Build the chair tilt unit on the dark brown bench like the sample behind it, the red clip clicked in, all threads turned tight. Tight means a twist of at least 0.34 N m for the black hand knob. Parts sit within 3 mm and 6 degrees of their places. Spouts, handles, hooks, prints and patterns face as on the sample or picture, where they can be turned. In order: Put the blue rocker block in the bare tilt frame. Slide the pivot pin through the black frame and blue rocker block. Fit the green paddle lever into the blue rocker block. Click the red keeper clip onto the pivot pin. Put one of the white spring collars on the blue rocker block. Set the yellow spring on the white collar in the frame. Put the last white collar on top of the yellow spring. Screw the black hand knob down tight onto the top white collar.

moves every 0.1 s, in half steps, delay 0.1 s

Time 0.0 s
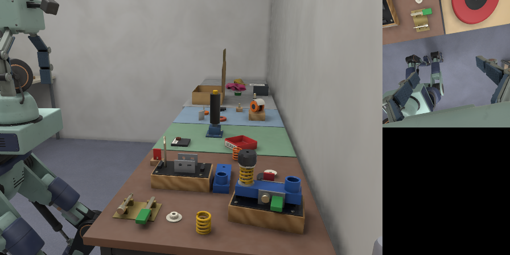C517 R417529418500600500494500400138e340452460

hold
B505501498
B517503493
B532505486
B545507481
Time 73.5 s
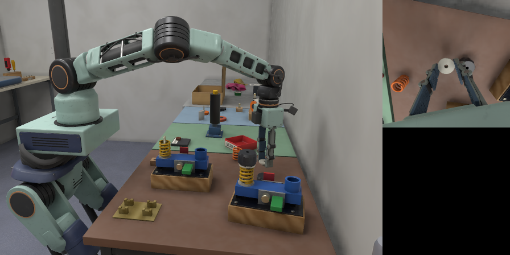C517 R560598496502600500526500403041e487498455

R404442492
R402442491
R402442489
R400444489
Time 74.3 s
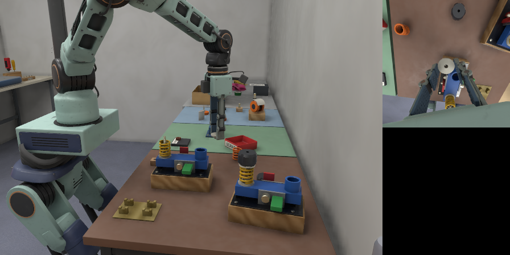C517 R517573492501600500526499403041e452467445

R394466490
R390480489
R392498490e408480490
R402514489e423494485
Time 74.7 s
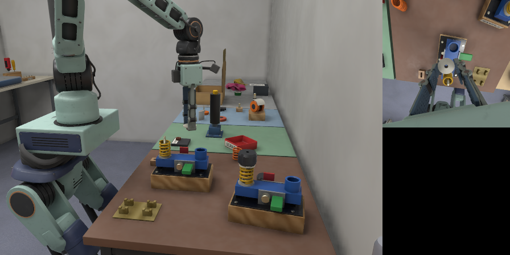C517 R497568490501600499526499403041e430459444

R426520492
R454516496
R480510499
hold
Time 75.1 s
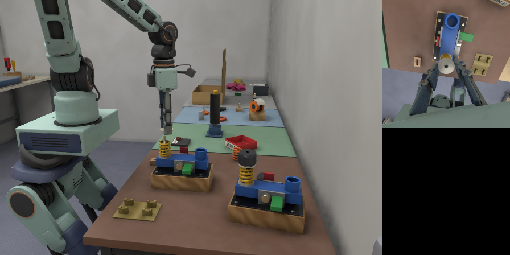C517 R483572488500600500526500403041e422458443

R500500500
hold
hold
R500504502
R498508502
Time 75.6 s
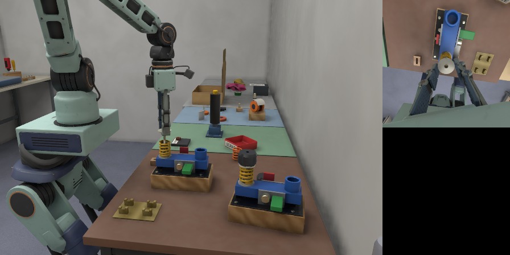C517 R483572488500600500526500403041e422458443

R498510502
R500510500
R500512500
R500512500
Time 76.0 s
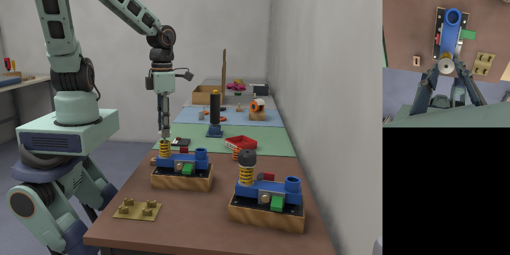C517 R483574489500600500526500403041e424458443

R500510500
R500510500
R500510500
R500510500
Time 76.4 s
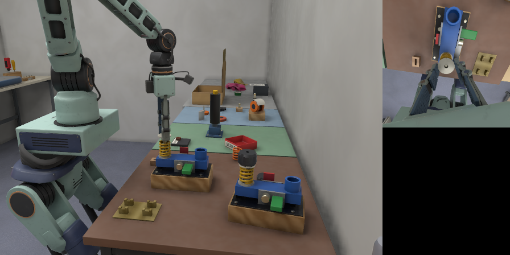C517 R483577489500600500526500403041e425458444

R500512500
R500512500
R500510500
R500510500
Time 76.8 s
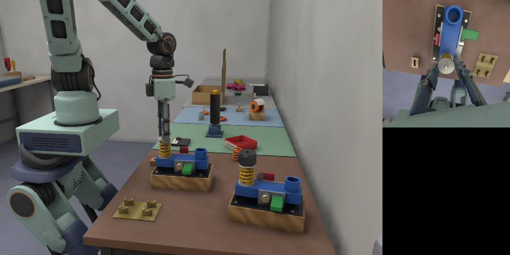C517 R483580489500600500526500403041e427458444

R500510500
R500510500
R500500500
hold
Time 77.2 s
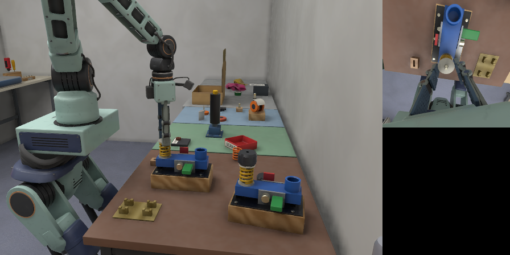C517 R483580489500600500526500403041e428458445

hold
hold
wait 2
R500500500500500500514
hold
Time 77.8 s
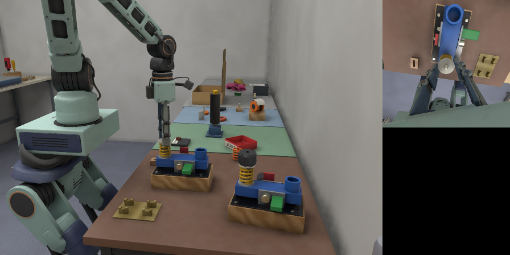C517 R483580489500600500526500403041e428458445

hold
hold
hold
hold
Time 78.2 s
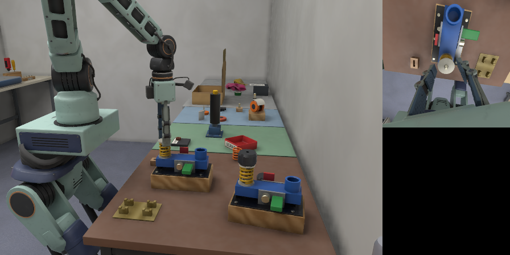C517 R483580489500600500526500403055e428458445

R502478500
R510458500500496500500
R545460496500486500500
R585476492500474500516e556528479
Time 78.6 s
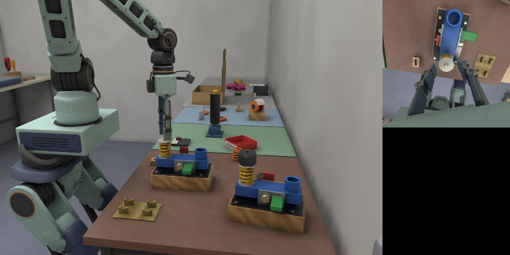C517 R489573488500600500533500406055e427458444

R607490490500466502500e584540474
R611496491500464500500e591546479
R613500491500464498500e588550485
R613504491498464498500e585554490
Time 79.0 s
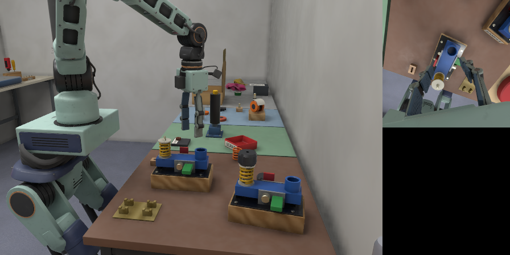C517 R514573486499600501557501418071e445469439

R613514489498462498500
R609524490500464498500
R607534490500462498500
R603546491499462496500
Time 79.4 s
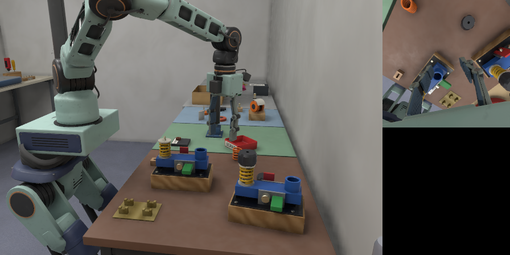C517 R537579484498600501578502438071e464483438

R597558492499462496500
R588566493498464498500
R583572492501464496500
R574568494501468496500
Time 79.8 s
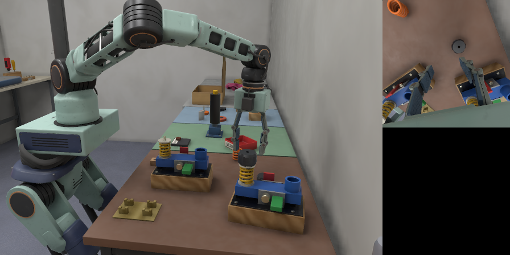C517 R554591483498600500591502458071e480500443

R558554494499476496500
R539534497499484496500
R519516497
R506504499500498498500
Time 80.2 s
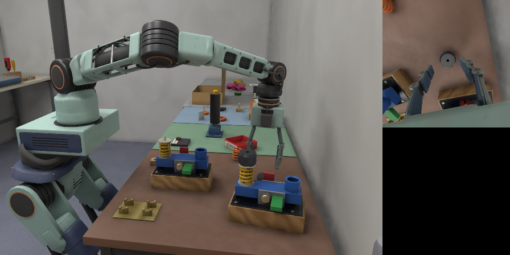C517 R563600482499600500595501470071e486508446

R500500500
hold
R500502500
R502518500
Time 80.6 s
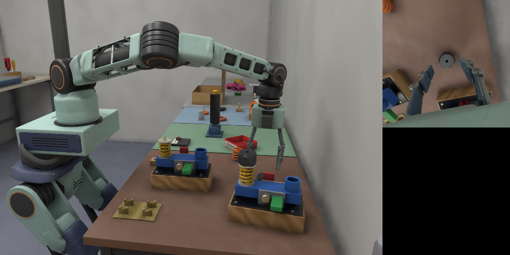C517 R563600482500600500596500471071e486508446

R502536500
R502546500
R502548500
R500542500
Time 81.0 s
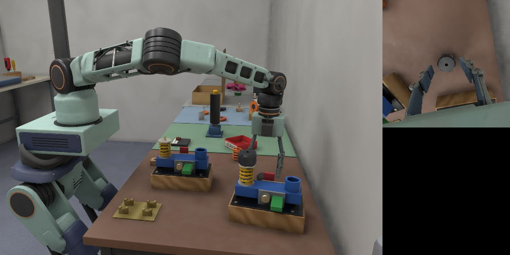C517 R563609482500600500596501471071e487513446

R500530500500500498500
R500516500
hold
hold
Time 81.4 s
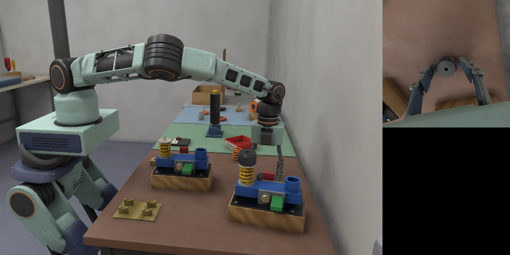C517 R563613482500600500596500471071e488515446

R500500500500500500472
hold
hold
hold
hold
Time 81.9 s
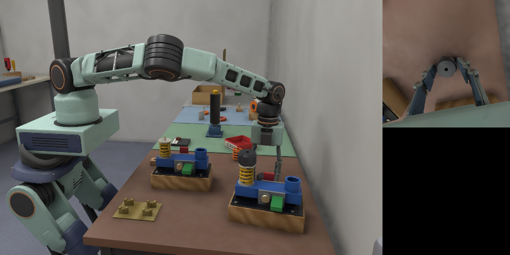C517 R563613482500600500596500471048e488515446

hold
hold
R500500500500500500493
hold
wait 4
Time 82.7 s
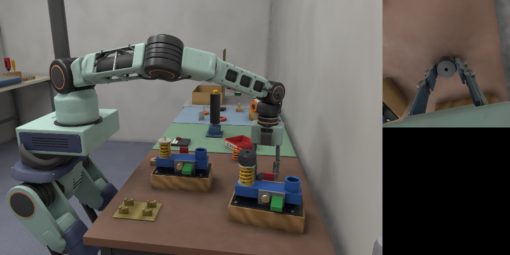C517 R563613482500600500596500471048e488515446

hold
hold
R498478500500498500500
R492456501500492500500
R473436502500474500500
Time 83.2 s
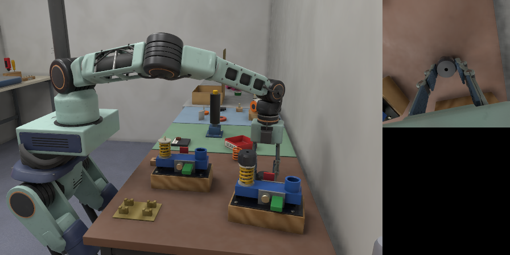C517 R562609482501600500596499473048e487513445

R451430502500454500500
R437432503500438500500
R430442504500432502500
R428448504499432504500
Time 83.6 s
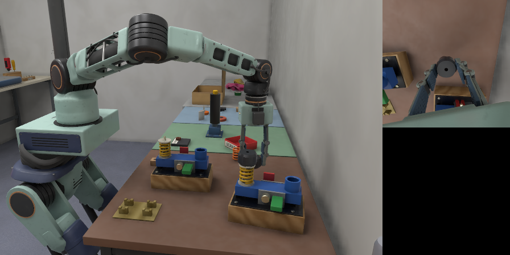C517 R548594483501600500598499521048e477502438

R426448504499430504500
R428448504500430502500
R428448504500430502500
R428450504500432502500
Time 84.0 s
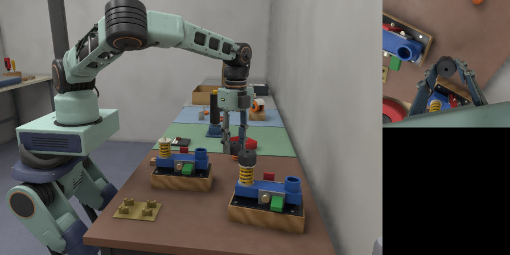C517 R534583483501600500578499563048e466495431

R428452504500432502500
R430456506499430504500
R428460506499430504500e458500473
R428468504502430502500
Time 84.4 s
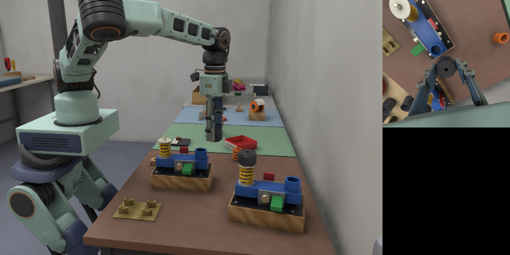C517 R516573485501600499530501596048e455492425

R430476504502432502500
R432488505500434502500
R438496506500438502500
R453500502501454504500e481522481
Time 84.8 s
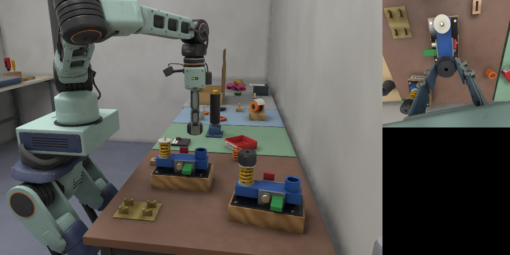C517 R504570486501600499486501599048e446494420

R471502501502472502500e490520486
R486504502500486502500
hold
hold
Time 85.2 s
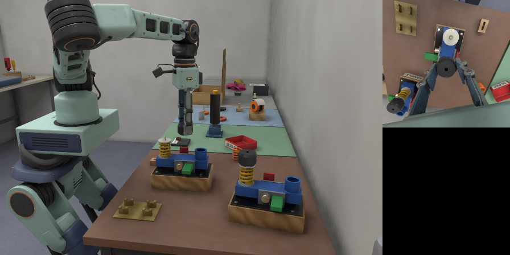C517 R499571486499600499473500596048e445496418

hold
R485500504
R466500506
R454500506
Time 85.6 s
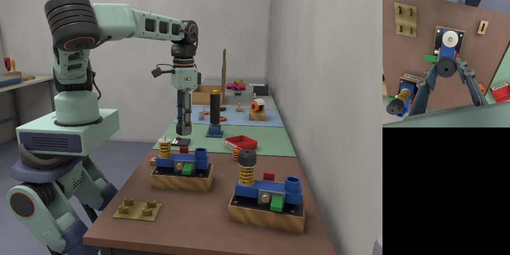C517 R496571487500600499473501596048e443495417

R450502508502500500500
R448502507e471504489
R450502508e475504490
R464508506e485504493
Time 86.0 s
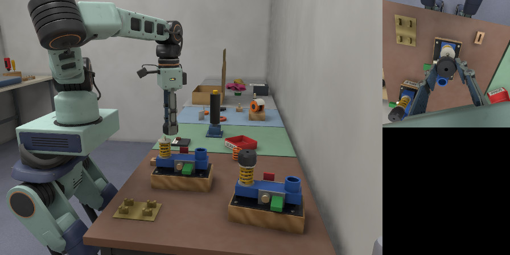C517 R485571488500600500473500596048e437495415

R483512503
R496508501
R498502502
hold
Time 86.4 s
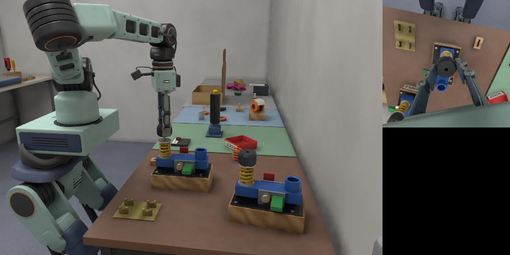C517 R483573489500600500473500596048e436496415

hold
hold
R500504498
R500508498
R500510500
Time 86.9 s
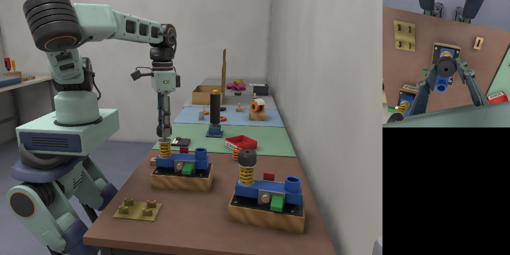C517 R483573489500600500473500596048e436496415

R500510500
R500510500e500496502
R500510500e497484508
R500510500e496478510
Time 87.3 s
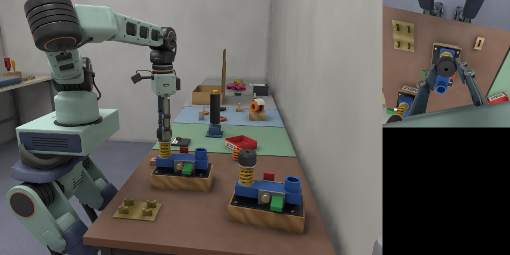C517 R483576489499600501473499596048e436495415

R500510500e496478510
R500500500500500500504e500502500
hold
hold
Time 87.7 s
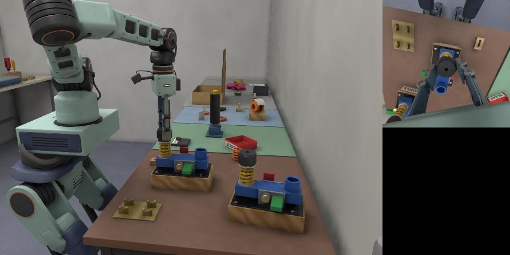C517 R483576489499600501473499596048e436494416

hold
hold
hold
R500502500498544500500
R498502500498590500500e486450522
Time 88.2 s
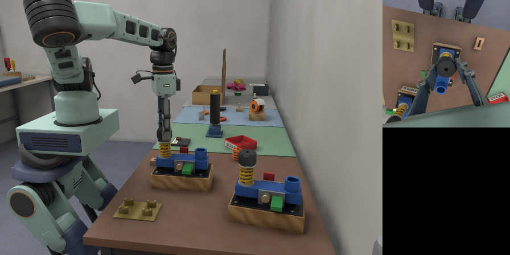C517 R483576489499600500485499599048e435491417

R498502500498608500500
R498502500498608502500
R500504502498606502500e488442536
R500504502498606502500
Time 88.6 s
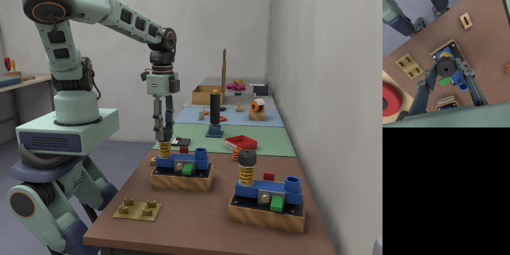C517 R483576489500600501569499573048e431479423

R500504502498606502500
R500504502498608502500e489438553
R500504502500608502500
R500504502499606504500
